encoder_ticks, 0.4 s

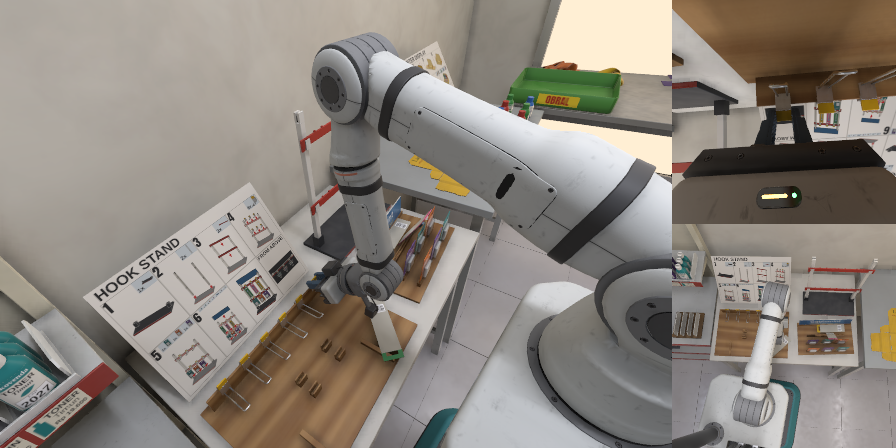R joints 3 69 124 -10 -70 -3, 583 4 795, 83 11 -55, -13 99 0, 21. Torso joints 607. Base. Camera 155 319 1415, 56 -53 -64, -73 -68 -8
2087,2831,3463,1936,1256,2014,21,607,0,0,2048

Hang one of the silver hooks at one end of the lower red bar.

2128,2734,3521,1897,1302,2014,17,607,0,0,2048
